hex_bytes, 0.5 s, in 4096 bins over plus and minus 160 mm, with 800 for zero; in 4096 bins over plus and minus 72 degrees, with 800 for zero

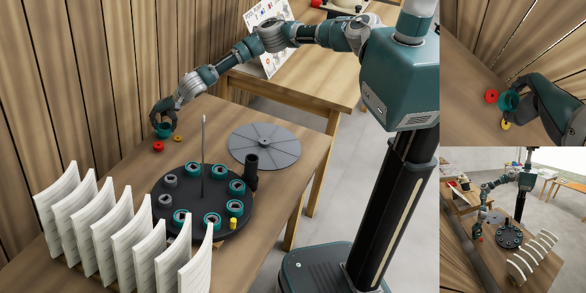R -158 1015 1302, 0 100 0, -95 0 32, 44, tips 15 16 124, 24 75 125, 6 75 125, -10 42 56, -22 42 51. Base. Camera 1801, 3 64 76, 100 -4 0

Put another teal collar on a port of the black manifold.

B2A7A37A58057FB5BFB1B800800800800800800800800800800800800800800800800800800
